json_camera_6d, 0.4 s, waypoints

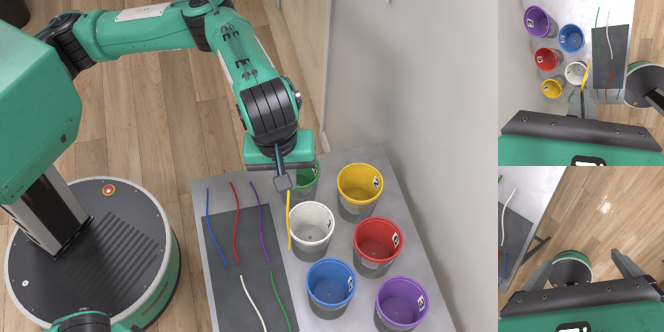R -217 362 978, 7 53 84, -56 72 -41, 110. L 68 26 980, 20 53 82, -98 5 21, 4. Camera 1996, -7 -53 -84
{"right": {"position": [-0.217, 0.362, 0.978], "rotation": [0.825, 0.444, -0.349, -0.560, 0.722, -0.407], "gripper": 0.110}, "left": {"position": [0.068, 0.026, 0.980], "rotation": [-0.070, 0.845, -0.530, -0.977, 0.049, 0.206], "gripper": 0.004}}

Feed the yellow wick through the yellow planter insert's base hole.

{"right": {"position": [-0.217, 0.362, 0.977], "rotation": [0.825, 0.444, -0.350, -0.560, 0.721, -0.408], "gripper": 0.110}, "left": {"position": [0.127, -0.032, 1.012], "rotation": [-0.069, 0.846, -0.528, -0.977, 0.050, 0.208], "gripper": 0.000}}
